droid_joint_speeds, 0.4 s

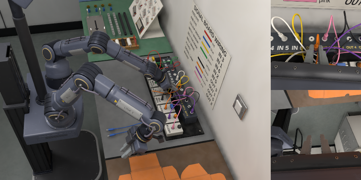R joints 6 28 -36 75 -20 97 -35, 328 -497 250, -57 0 -82, 1 -100 0, 22. L joints -43 74 -38 67 -3 13 31, 710 -48 105, 71 -6 -71, -8 -100 0, 11. Torso joints 522. Base. Camera 213 -1123 1328, 16 66 -73, 98 -21 3

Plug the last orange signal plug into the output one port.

[0.00, 0.00, 0.00, 0.00, 0.00, 0.00, 0.00, 0.80, 0.24, 0.08, 0.11, -0.39, -0.03, 0.18, -0.12, 1.00, 0.000, 0.000, 0.000, 0.000]
